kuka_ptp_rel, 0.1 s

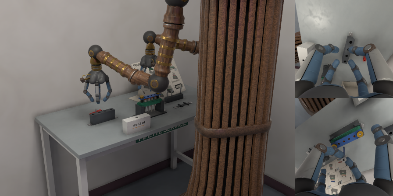R joints -20 39 -58 83 33 -104 39, 446 292 213, 0 -1 -100, 76 65 -1, 10, tips 0 -15 162, 116 0 177, 0 15 162, -116 0 177. L joints -70 -8 120 109 8 -113 -146, 354 631 167, 0 0 -100, 15 99 0, 50, tips 0 35 179, 35 0 179, 0 -35 179, -35 0 178. Torso joints 590. Base. Camera -1631 800 909, 91 -21 -35, -23 -97 -1

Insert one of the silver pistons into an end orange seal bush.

R: PTP_REL {A1 -2.47, A2 0.67, A3 0.52, A4 -1.51, A5 -0.02, A6 0.55, A7 1.75}
R: GRIP(0.0)
L: GRIP(50.6)
